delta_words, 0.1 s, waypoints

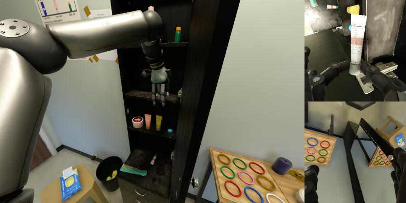R 298 191 52, -24 93 30, -97 -20 -16, 126, tips 0 -75 145, 23 74 147, 0 74 147, -23 74 147. L 68 187 504, 30 91 27, 46 -39 80, 14, tips 0 17 144, 23 -83 143, 0 -15 146, -23 -78 145. Base. Head 17 25. Camera 847, 0 43 91, 100 0 0

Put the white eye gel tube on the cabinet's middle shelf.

R left 1 tipaway 0 L right 28 down 6 away 45 tipaway 2 ccw 3 tipright 2 close 14t500493498i500500500m500511496r500500500 B500500500 E502498
